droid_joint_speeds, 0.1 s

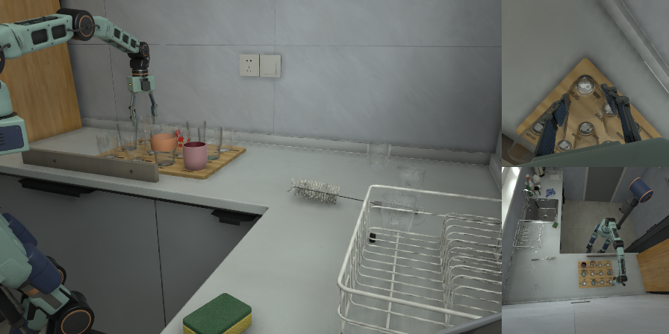R joints -28 72 6 39 -7 69 -56, 629 353 103, 1 0 -100, 100 -2 1, 73. Torso joints 380. Base. Camera -111 -1201 447, 61 72 -31, 76 -65 -1

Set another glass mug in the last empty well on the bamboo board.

[-0.01, 0.11, 0.00, -0.05, -0.01, -0.06, 0.00, 0.59, 0.000, 0.000, 0.000, 0.00]
